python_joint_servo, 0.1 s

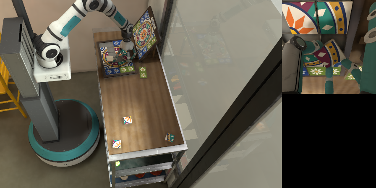R joints -25 48 98 -17 39 90, 558 180 57, 1 -20 -98, 62 -77 16, 54, tips 0 -34 146, 104 -34 137, 21 29 146, -19 28 146, -100 -32 140. Torso joints 745. Base. Camera 299 -1087 1539, 17 52 -83, 98 -18 9
arm.servo_j([-0.434, 0.837, 1.716, -0.298, 0.689, 1.575])
arm.gripper.move(0.054)
arm.move_thumb(0.000, -0.034, 0.146)
arm.move_index(0.104, -0.034, 0.137)
arm.move_middle(0.021, 0.029, 0.146)
arm.move_ring(-0.019, 0.028, 0.146)
arm.move_little(-0.100, -0.032, 0.140)
torso.move(0.745)
base.move(0.000, 0.000, 0.000)

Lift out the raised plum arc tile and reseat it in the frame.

arm.servo_j([-0.410, 0.797, 1.752, -0.291, 0.684, 1.554])
arm.gripper.move(0.039)
arm.move_thumb(0.000, -0.029, 0.145)
arm.move_index(0.102, -0.033, 0.138)
arm.move_middle(0.019, 0.026, 0.145)
arm.move_ring(-0.018, 0.024, 0.145)
arm.move_little(-0.100, -0.033, 0.139)
